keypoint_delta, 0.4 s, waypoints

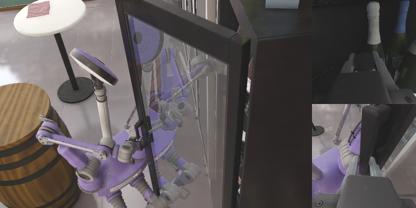R -258 1517 1319, 18 51 84, 98 0 -21, 25. L 379 1168 1276, 76 14 -64, -65 0 -76, 39. Camera 2464, -7 69 72, 99 11 0

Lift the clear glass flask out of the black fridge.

R499499498524498497478498506 L475481497491500497485500478
